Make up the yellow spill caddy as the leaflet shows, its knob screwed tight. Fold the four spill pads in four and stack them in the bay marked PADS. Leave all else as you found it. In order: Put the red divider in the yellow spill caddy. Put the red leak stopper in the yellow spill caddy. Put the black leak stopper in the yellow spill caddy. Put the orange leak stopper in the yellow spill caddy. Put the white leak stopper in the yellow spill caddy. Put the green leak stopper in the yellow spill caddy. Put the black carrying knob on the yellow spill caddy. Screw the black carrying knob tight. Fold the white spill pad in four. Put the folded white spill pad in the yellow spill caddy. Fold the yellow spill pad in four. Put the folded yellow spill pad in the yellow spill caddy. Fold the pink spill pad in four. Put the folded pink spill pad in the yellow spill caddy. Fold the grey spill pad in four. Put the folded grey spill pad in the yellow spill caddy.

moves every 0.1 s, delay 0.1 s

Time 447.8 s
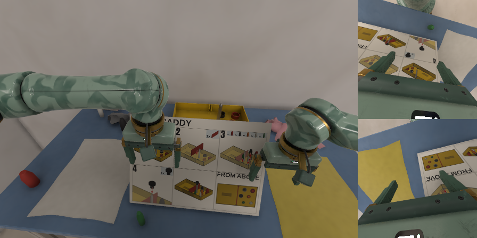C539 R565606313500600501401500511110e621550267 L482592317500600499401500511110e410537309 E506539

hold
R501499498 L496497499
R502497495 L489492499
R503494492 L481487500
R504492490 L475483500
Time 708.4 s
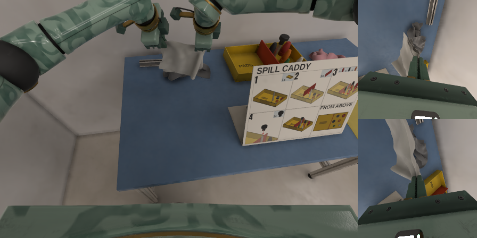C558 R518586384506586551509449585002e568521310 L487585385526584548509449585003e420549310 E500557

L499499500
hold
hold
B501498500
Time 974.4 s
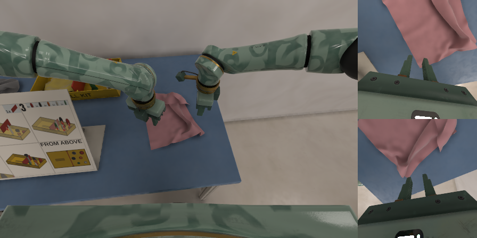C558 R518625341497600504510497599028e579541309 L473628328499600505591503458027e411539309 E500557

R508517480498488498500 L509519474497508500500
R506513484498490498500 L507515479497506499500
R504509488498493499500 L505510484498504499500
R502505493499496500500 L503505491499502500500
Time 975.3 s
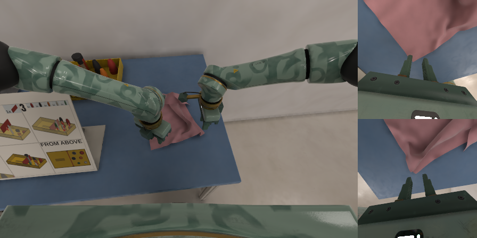C558 R522633332499600499490500600028e581544308 L477637316500600500585500448027e415546309 E500557

R499500500500497500496 L499501499
R499502501500494500500 L499502499
R499503501501492500500 L498503499
R499504501501489500500 L498504499500501500500
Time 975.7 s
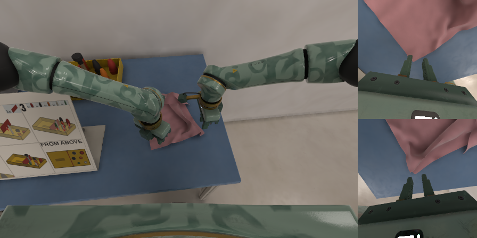C558 R522634332499600500485500599024e581544308 L477637316500600500585500448027e415546309 E500557

R498504502500487499500 L498505499
R498504502500486499500 L497505499
R498504503500485500500 L497506499
R498505503500485500500 L497506499
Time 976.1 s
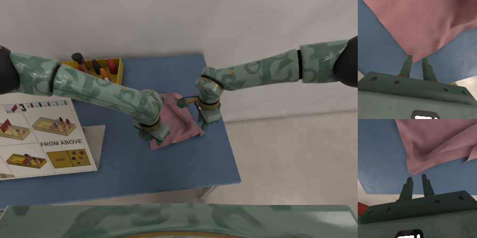C558 R521635333500600500468500595024e579544308 L476639316500600500585500447027e414548309 E500557

R498508502500488500500 L498505499
R498510501500490500500 L497505499
R498511500500492500500 L497505499
R498511499501495500500 L498504499
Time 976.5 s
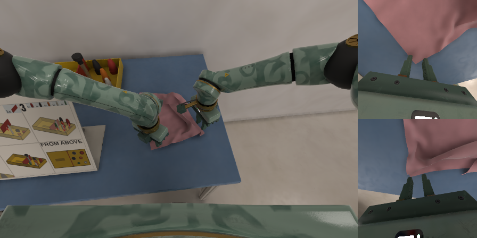C558 R520640334501600500449500586024e576546309 L475642316500600500585500447027e414549308 E500557

R499510499501497501500 L499503499
R500507500500497501500 L499502499
L499501500
hold
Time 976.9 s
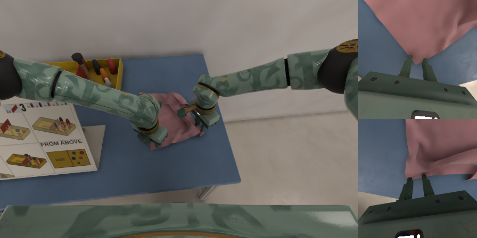C558 R519643334500600500444500583024e575549309 L474644316500600500585500447027e413550308 E500557

hold
R500500500
hold
L500500499
R500502499 L500502499
R499505499 L500504499
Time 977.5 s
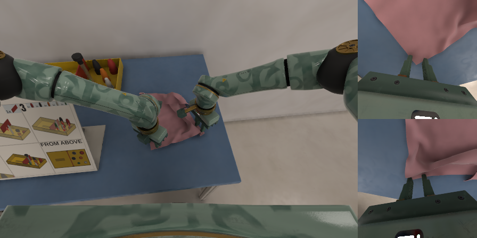C558 R519644334500600500444500583024e575549309 L474644316500600500585500447027e413550308 E500557

R499506499500500499500 L499504499
R500505500 L499504499
R500503500
hold
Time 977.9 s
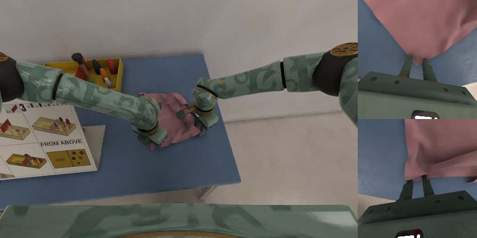C558 R519646334501600500444500583024e573551309 L474646315500600500585500447027e413552308 E500557

hold
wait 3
R500501499 L500501499
R500502499 L500502499
R500502500 L500503500
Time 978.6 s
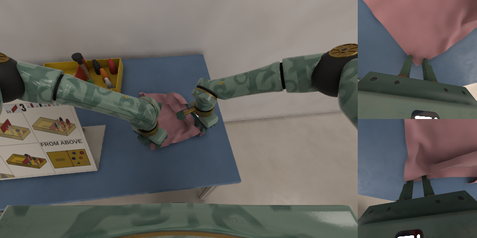C558 R519647334501600500444500583024e573551309 L474646315500600500585500447027e413552308 E500557

R500502500 L500503500
R500502500 L500502499
R500503500 L500502499
L500503500
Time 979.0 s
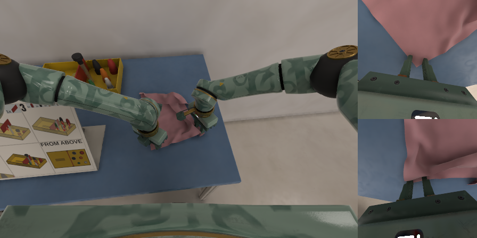C558 R519647334501600500444500583024e573552309 L474647316500600500585500447027e414553308 E500557

hold
hold
R501502499500500500490 L500503500500500500490
R501502499500500500490 L500502500500500500490
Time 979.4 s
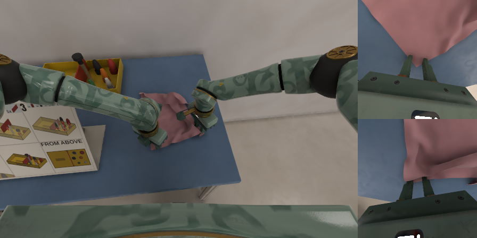C558 R519647335501600501444500583023e573552309 L474647316500600500585500447027e414553308 E500557

R500502500499500500493 L500502500500499500490
R500502500499500500493 L500502500500499500491
R501502500500500500495 L500502500500500500492
L499502499500500500495
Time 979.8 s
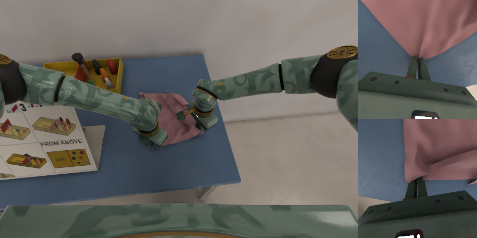C558 R519647334500600500444500583005e573552309 L474647316500600500585500448007e413553308 E500557

hold
hold
L500503500
hold
L499502500
hold
R500503499
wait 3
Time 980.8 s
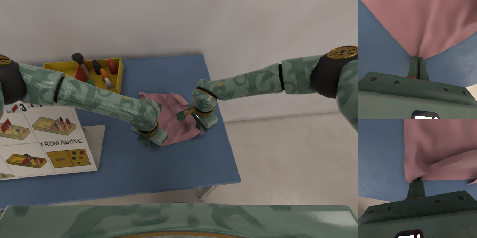C558 R519647335500600501444500583000e573552309 L474647316500600500585500448002e413553308 E500557

L499498500
L497496499
L491496497
L485498494
L483499493
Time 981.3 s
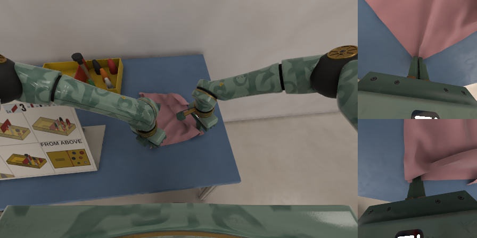C558 R519647334500600501444500583000e573552309 L472646315500600500585500448002e411552307 E500557

L483499494
L484500494
L487500495
L493500497
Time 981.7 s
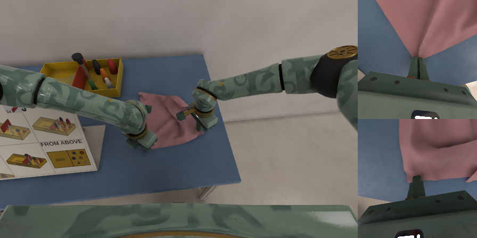C558 R519647334500600501444500583000e573552309 L465646312500600500585500448002e404551305 E500557

hold
hold
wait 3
L501500501
hold
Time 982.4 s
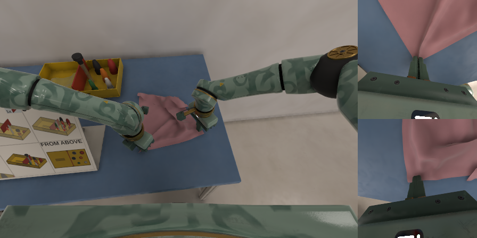C558 R519647334500600501444500583000e573552309 L463646312500600500585500448002e403551304 E500557

hold
hold
R500498500500501500500
R501496500499502500500
R500493500499505500500
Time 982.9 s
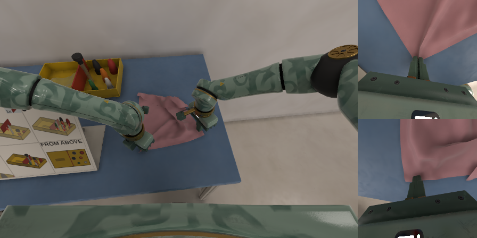C558 R519647334500600500445500583000e573551309 L463646312500600500585500448002e403551304 E500557

R500491499500507500500
R499494498500512500500
R499497498500516500500
R499499498500518500500
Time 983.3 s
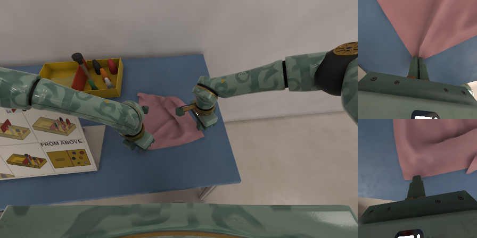C558 R519644334500600500458500591000e574550309 L463646312500600500585500448002e403551304 E500557

R498499498500518500500
R498500497500518500500
R498500497500518500500
R499499498500518500500
